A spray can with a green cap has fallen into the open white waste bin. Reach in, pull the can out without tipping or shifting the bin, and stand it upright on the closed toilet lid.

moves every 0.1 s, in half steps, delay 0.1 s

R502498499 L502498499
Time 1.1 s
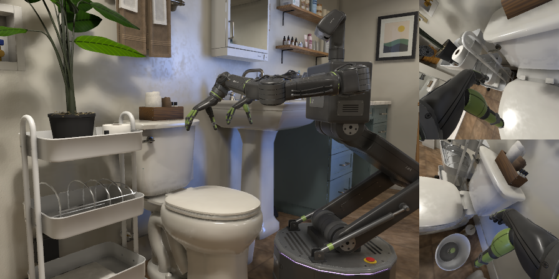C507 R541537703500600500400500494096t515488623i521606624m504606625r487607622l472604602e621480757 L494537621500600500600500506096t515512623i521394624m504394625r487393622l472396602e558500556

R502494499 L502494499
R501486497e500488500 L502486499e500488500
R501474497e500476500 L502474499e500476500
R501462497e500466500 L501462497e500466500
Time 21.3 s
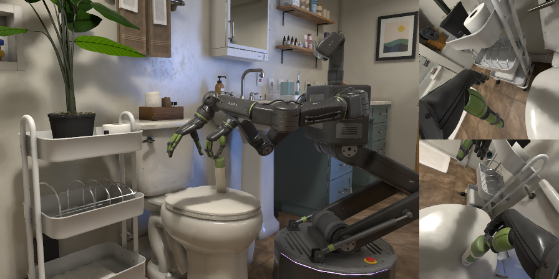C507 R509571632498600500405498468000t516544620i521558624m504559624r488557622l472559609e572566690 L480558577500600501598500517096t515512623i521394624m504394625r487393622l472396602e565520534

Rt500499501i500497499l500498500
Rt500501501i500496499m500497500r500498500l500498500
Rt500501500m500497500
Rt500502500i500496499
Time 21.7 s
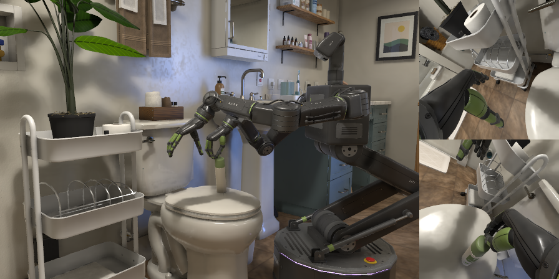C507 R509571632498600500405498468000t516545620i521556624m504556624r488554622l473555609e572566690 L480558577500600501598500517096t515512623i521394624m504394625r487393622l472396602e565520534

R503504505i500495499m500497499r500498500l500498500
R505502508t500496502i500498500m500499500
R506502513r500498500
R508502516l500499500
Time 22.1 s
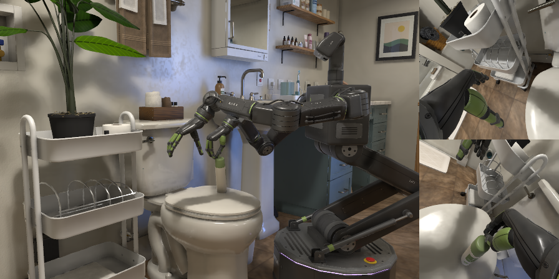C507 R510570632498600500405498468000t516544621i521555625m504554624r488552622l472554609e572566690 L480558577500600501598500517096t515512623i521394624m504394625r487393622l472396602e565520534

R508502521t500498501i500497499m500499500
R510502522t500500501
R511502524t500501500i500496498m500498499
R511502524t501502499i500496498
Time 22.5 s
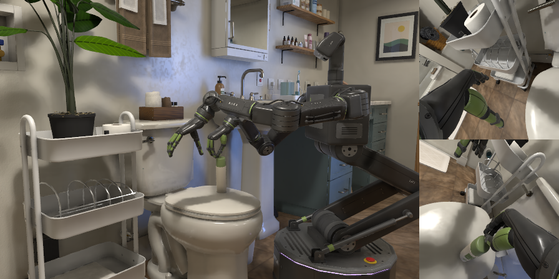C507 R511570636498600499405498468000t515544621i521555625m504554625r488551622l472553609e573566693 L480558577500600501598500517096t515512623i521394624m504394625r487393622l472396602e565520534

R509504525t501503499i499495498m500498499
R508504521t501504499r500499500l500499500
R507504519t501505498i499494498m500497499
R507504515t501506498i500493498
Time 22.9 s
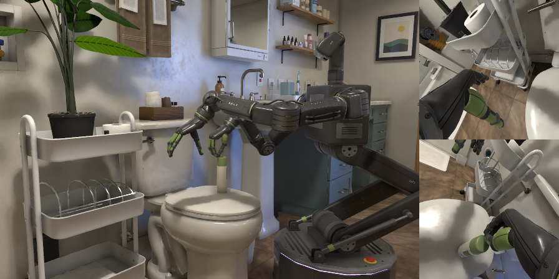C507 R512570640498600499405498468000t516545621i521555624m504553624r488551622l472553609e574567696 L480558577500600501598500517096t515512623i521394624m504394625r487393622l472396602e565520534

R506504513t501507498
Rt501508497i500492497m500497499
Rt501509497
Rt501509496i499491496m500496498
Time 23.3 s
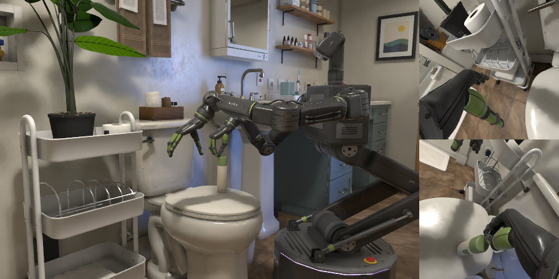C507 R513570642498600499405498468000t516546621i521554625m504553625r488550622l472552609e575567698 L480558577500600501598500517096t515512623i521394624m504394625r487393622l472396602e565520534

Rt502510495
R502502503
R504494502500500500500t501499499i499499499m500504500r499508501l498507501
R504482502499500503500t500479504i500511501m500517502r499521501l498519502
R506470498497500507500t500468504i501523501m499529501r500530500l500529500
R508462495496498509500t500468503i500521501m500524501
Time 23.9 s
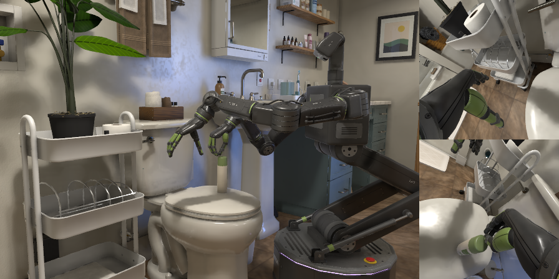C507 R513567642496600499405496468020t515531624i521564625m504567626r487569623l470569611e575566698 L480558577500600501598500517096t515512623i521394624m504394625r487393622l472396602e565520534

R512458490496496512500i500518500m500515500
R515458486495494515500m501505500r500505499l501507499
R519462481493492519500
R521466477493492519500i500502500
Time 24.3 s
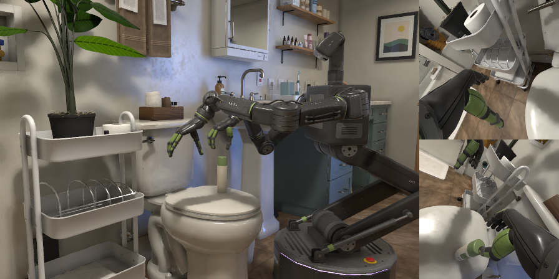C507 R515560639488599495407487465055t515512624i521581626m504582626r487582622l472583609e574566698 L480558577500600501598500517096t515512623i521394624m504394625r487393622l472396602e565520534

R521472477494494516500
R519476478494494513500
R517482482495494510500
R514486484496494509500
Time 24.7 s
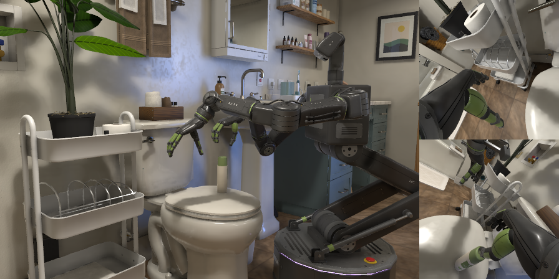C507 R519554634476596489412474461056t515511624i521582626m504582626r487582621l472585609e576568697 L480558577500600501598500517096t515512623i521394624m504394625r487393622l472396602e565520534

R508490490
R503496498
hold
hold
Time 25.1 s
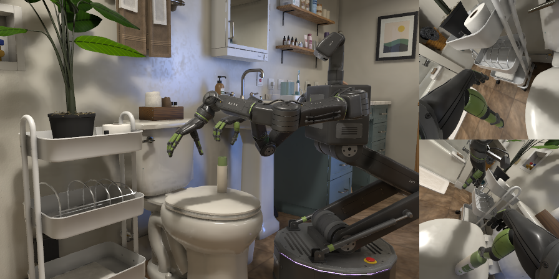C507 R520553632474596488413471460056t515511624i521582626m504582626r487582621l472585609e576568697 L480558577500600501598500517096t515512623i521394624m504394625r487393622l472396602e565520534

hold
hold
hold
hold
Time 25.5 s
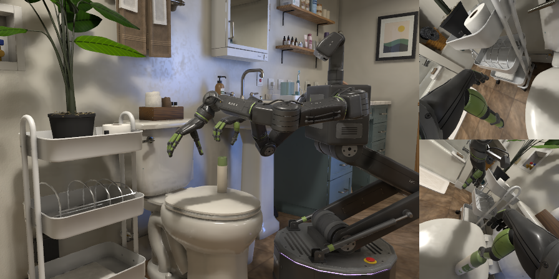C507 R520553633474596488413471460056t515511624i521582626m504582626r487582621l472585609e576568697 L480558577500600501598500517096t515512623i521394624m504394625r487393622l472396602e565520534

hold
hold
hold
hold
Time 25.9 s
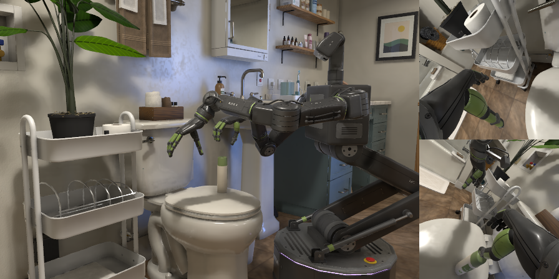C507 R520553633474596488413471460056t515511624i521582626m504582626r487582621l472585609e576568697 L480558577500600501598500517096t515512623i521394624m504394625r487393622l472396602e565520534

done
